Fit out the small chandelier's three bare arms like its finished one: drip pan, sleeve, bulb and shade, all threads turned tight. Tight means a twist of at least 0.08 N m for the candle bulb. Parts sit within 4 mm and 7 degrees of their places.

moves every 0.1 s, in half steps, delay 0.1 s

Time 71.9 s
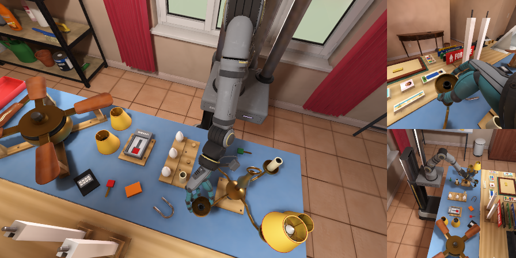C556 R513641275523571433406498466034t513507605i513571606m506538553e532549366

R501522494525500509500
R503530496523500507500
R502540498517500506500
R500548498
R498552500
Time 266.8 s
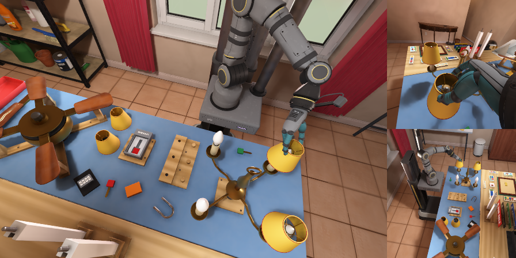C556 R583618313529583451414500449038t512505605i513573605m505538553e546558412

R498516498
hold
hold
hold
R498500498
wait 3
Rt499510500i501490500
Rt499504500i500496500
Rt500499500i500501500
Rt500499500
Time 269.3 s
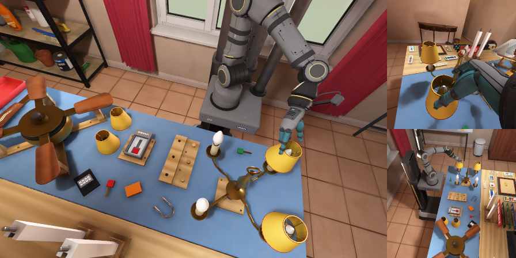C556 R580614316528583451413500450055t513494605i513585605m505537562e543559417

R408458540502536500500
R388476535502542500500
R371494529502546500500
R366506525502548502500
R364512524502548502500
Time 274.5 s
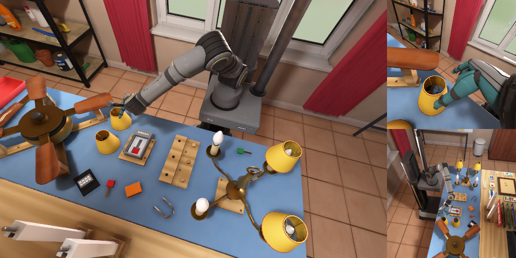C556 R426661381447585500500500600055t513494605i513585605m505537562e516578368

R462540499
R472530500
R484520500
R492510499
hold
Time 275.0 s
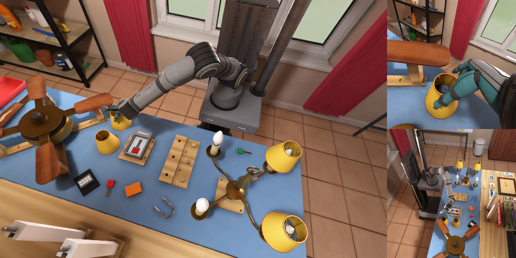C556 R421667381447585500500500600055t513494605i513585605m505537562e511583366

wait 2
Rt500502500i500498500
Rt500508500i500493500
Rt500512500i500489500
Rt500511500i500489500
Rt500510500i500490500
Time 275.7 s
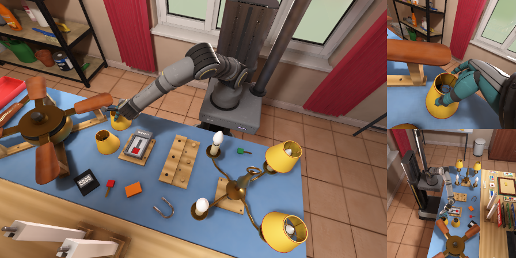C556 R421667381447585500499500600041t513502605i513576606m505537562e511584366

Rt500501500i500499500
Rt500505500i500495500m500500498
Rt500508500i500491500m500500497
hold
R505492493t501511500i501489500m500500497
R512484486m500500497
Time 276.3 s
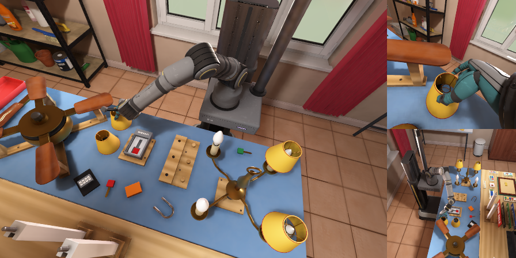C556 R421667381447585500499500600039t513504605i513574605m505537559e511584366

R521472475
R530460464t500511500m500500497
R538442455500494500500
R544424450500490500500
R540402454500482500500m500500498
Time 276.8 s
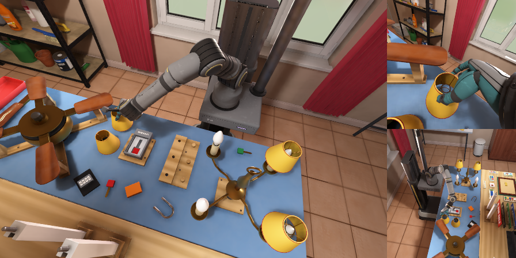C556 R426658374447585498497500600038t512504605i513574606m506537555e517577367

R534384463500474500500
R521372477500470500500
R515366488500468500500t501510500m500501499
R515364492500468500500
R525368491500468500500
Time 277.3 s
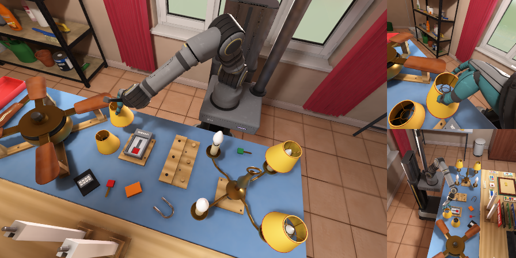C556 R431636369448585489480500598039t512504605i513574606m506537553e529564380

R546376482500468500500
R567390473500466500500
R588406466500468500500
R600420463500468500500
R610432460502468500500
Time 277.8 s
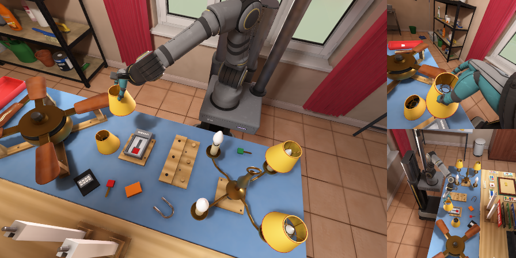C556 R443613364451584477458500591039t513504605i513574606m506538553e542558398

R615442457502468498500
R619452454500468498500
R621458452500466498500
R623464452500466500500t502511500i500490500
R623466450500468500500
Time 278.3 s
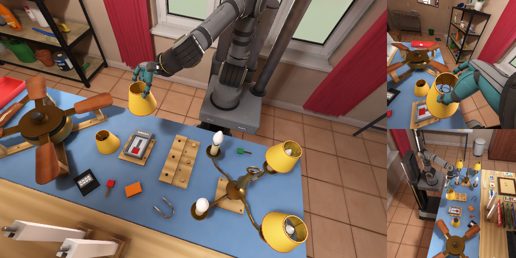C556 R466602354458584467439500579039t513504605i513574606m506538553e550558416

R625470450500468500500
R625472450500468498500
R627476449502466498500
R627478449502466498500
R627480449502468498500
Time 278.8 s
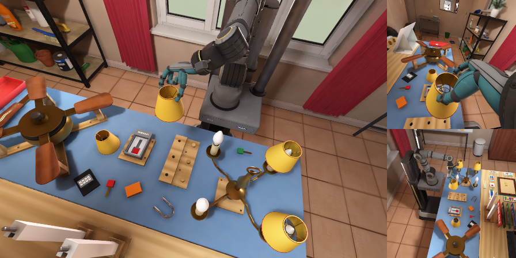C556 R492596344466584459422500563039t514505605i513574605m506538553e551561425

R627482449500468498500
R627486449500468498500
R623492450500468498500
R611502455500470498500
R592514462500474498500
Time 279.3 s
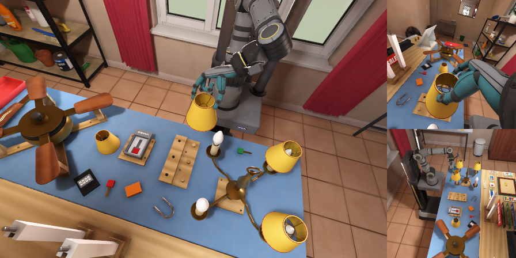C556 R517593334476585452410500544039t514505605i513574605m506538553e550561425

R563522474500480500500t500510500
R538528483500486500500
R519524489
R507518495
hold
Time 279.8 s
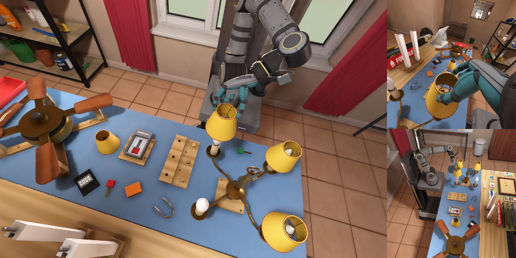C556 R529597330482584450406500534039t513505605i513574605m506538553e550560424

hold
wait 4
R496500499
hold
Rt499510500
hold
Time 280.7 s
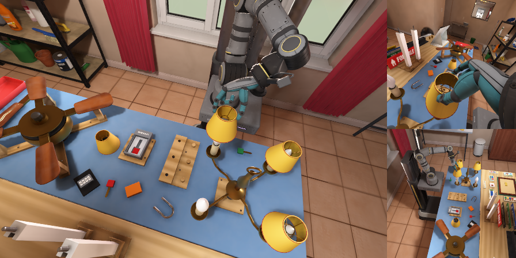C556 R528598329482585450406500534039t513505605i513574605m506538553e550560424

hold
R498512498
R498524498
R498542498
R500556498502500500500
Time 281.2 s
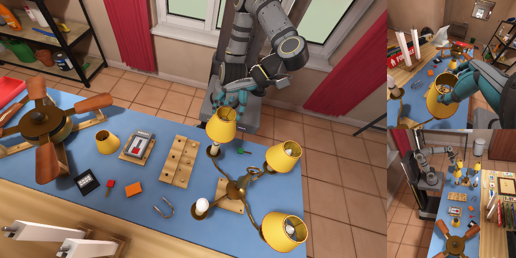C556 R528600329482584450406500534039t512505605i513574605m506538553e550560424

R500568498
R498574498
R498568498
R498558500
R498546500
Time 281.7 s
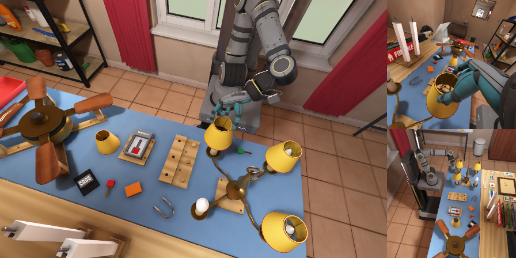C556 R528615329482585450406500534039t512505605i513574605m506538553e550560421

R498534500
R498524498
R498516498
hold
hold
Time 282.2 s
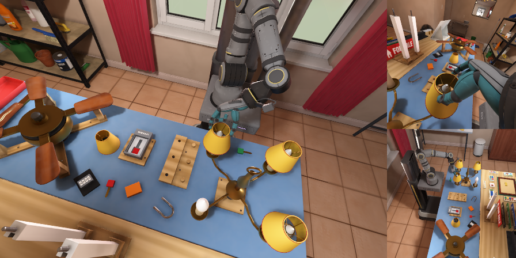C556 R528619329482585450406500534039t513504605i513573606m506538553e550559420

R498504500
hold
hold
hold
R498500498
hold
hold
hold
R498500498
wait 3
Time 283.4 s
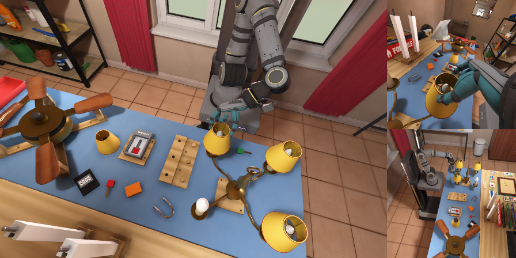C556 R529619329482585450406500534041t513502605i513574605m506538553e550559420

Rt500508500i500493500
Rt500502500i500498500
Rt500499500i500501500
Rt500499500i500502500
Rt500498500i500502500
Rt500498500i500503500
Rt500493500i500507500m500499502
Rt500492500i500509500m500499505
Rt500494500
Rm500500505
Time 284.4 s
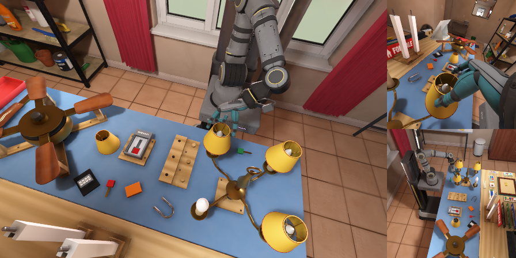C556 R528619329482585450406500534054t513494605i513584605m506537557e550559420

R500498500m500500505
R501492506
R502480512
R503462524
R498450533500502500500m500500501
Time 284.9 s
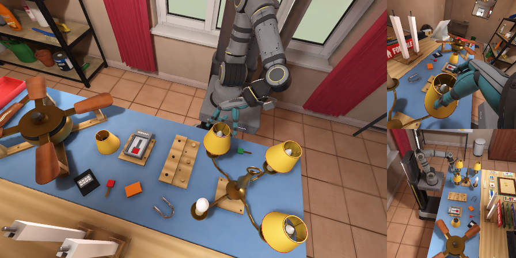C556 R529617331482585450406500534055t513494605i513585605m505537562e550560423

R471448542500506500500
R438458548498510500500
R399476547498514500500
R377494544498516500500
R364508538498518500500
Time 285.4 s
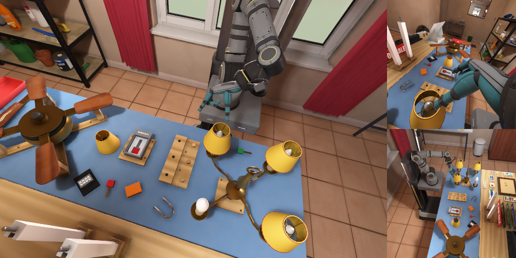C556 R516609340479584450408500540055t513494605i513585605m505537562e550564433

R359516534498518502500
R357522531498518502500
R355528531498518502500
R355532529498518502500
R356536529498518502500
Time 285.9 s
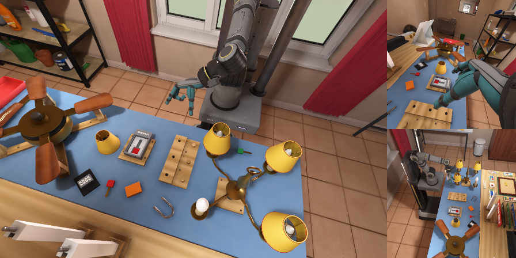C556 R488614347473584452414501550055t513494605i513585605m505537562e551563431

R358540528498518502500
R360544528498518502500
R362552526499518504500
R364558526499518504500
R368568525499518504500
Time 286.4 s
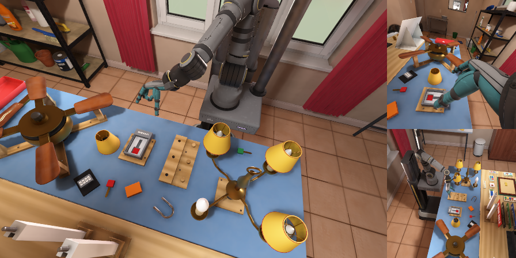C556 R460623353466583455420500561055t513494605i513585605m505537562e547558414

R374576524498518502500
R380588522498518502500
R387596519498518502500
R393604514498518502500
R398606509498516502500
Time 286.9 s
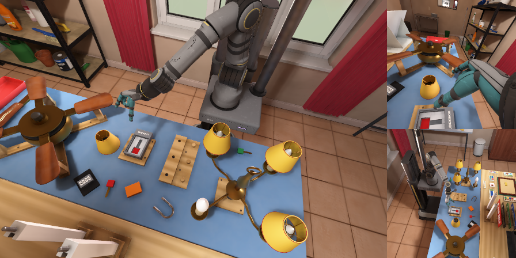C556 R437640358460582459429500570055t513494605i513585605m505537562e535560387

R411600501498514502500
R427588495498512502500
R448568489498510502500
R466552486498508502500
R480532488
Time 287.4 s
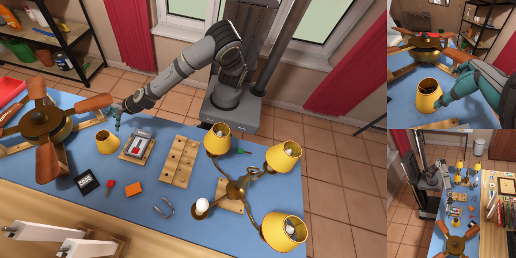C556 R422656358456581462435500576055t513494605i513585605m505537562e523572370

R489518491
hold
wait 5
R502500500
hold
hold
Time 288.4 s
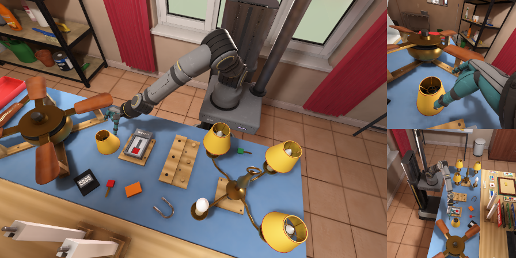C556 R421658357455581462435500576055t513494605i513585605m505537562e522574368

hold
R498500498
R491506491
R482514484
R470524474
R464534468
